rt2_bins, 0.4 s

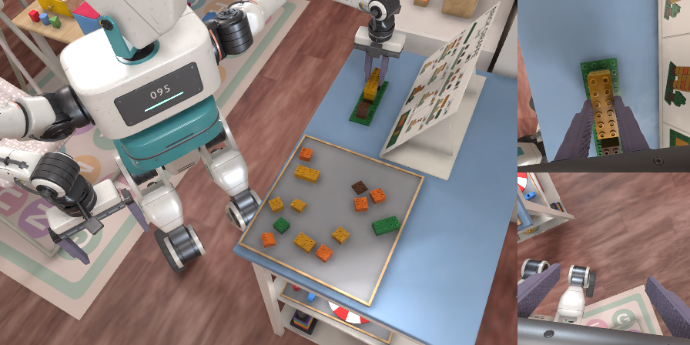R 369 -242 990, 0 0 -100, 0 -100 0, 128. L 193 608 827, 1 0 -100, 83 55 1, 30. Camera 932 -99 1829, -53 20 -82, 50 86 -11

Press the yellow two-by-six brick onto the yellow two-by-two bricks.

0 128 128 128 128 128 128 0 128 128 122 128 129 128 255
